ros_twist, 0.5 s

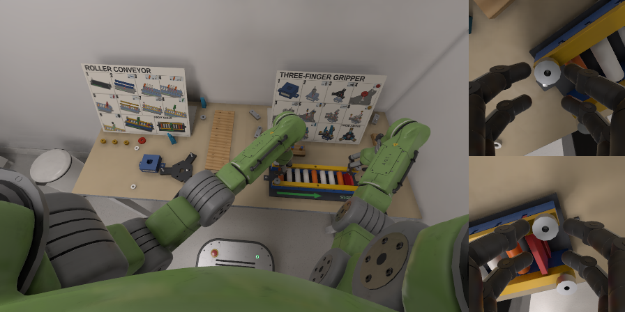R 454 -453 80, 0 0 -100, -28 -96 0, 30, tips 19 -23 146, 18 23 146, -18 23 147, -18 -23 146. L 455 -126 79, 0 0 -100, -59 -80 0, 30, tips 18 23 147, 18 -23 146, -18 -23 146, -18 23 146. Base. Camera 97 3 804, 47 4 -88, 8 -100 0

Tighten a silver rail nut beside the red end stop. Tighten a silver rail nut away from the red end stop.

right_twist: {linear: {x: 0.000, y: -0.001, z: 0.000}, angular: {x: -0.01, y: 0.00, z: 0.05}}
right_gripper: {position: 0.031}
right_thumb: {thumb_x: 0.000, thumb_y: 0.000, thumb_z: 0.000}
right_index: {index_x: 0.000, index_y: 0.000, index_z: 0.000}
right_middle: {middle_x: 0.000, middle_y: 0.000, middle_z: 0.000}
right_ring: {ring_x: 0.000, ring_y: 0.000, ring_z: 0.000}
left_twist: {linear: {x: -0.006, y: -0.009, z: 0.000}, angular: {x: 0.00, y: 0.00, z: 0.66}}
left_gripper: {position: 0.031}
left_thumb: {thumb_x: 0.000, thumb_y: 0.000, thumb_z: 0.000}
left_index: {index_x: 0.000, index_y: 0.000, index_z: 0.000}
left_middle: {middle_x: 0.000, middle_y: 0.000, middle_z: 0.000}
left_ring: {ring_x: 0.000, ring_y: 0.000, ring_z: 0.000}
cmd_vel: {linear: {x: 0.000, y: 0.000}, angular: {z: 0.000}}
